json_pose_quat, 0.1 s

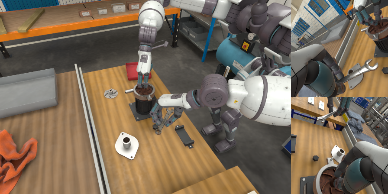R 785 0 900, 0 -2 -100, 58 81 -1, 2, tips 22 47 153, 30 70 154, 6 69 154. L 818 300 942, 21 3 -98, -70 70 -13, 10, tips 21 -43 153, 29 -73 154, 6 -74 154. Base. Camera 1071 723 1528, -27 -68 -68, -93 36 2
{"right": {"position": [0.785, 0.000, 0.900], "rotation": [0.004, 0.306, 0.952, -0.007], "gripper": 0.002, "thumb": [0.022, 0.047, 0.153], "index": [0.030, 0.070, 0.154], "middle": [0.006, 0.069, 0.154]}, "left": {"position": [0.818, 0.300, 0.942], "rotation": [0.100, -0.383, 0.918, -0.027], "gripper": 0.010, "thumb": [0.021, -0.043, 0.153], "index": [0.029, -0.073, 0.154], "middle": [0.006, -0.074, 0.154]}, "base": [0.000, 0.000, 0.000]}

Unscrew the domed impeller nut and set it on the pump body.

{"right": {"position": [0.787, 0.000, 0.904], "rotation": [0.005, 0.307, 0.952, -0.006], "gripper": 0.000, "thumb": [0.021, 0.060, 0.148], "index": [0.029, 0.061, 0.151], "middle": [0.006, 0.063, 0.152]}, "left": {"position": [0.817, 0.300, 0.942], "gripper": 0.000, "thumb": [0.023, -0.060, 0.147], "index": [0.029, -0.061, 0.150], "middle": [0.006, -0.069, 0.152]}}
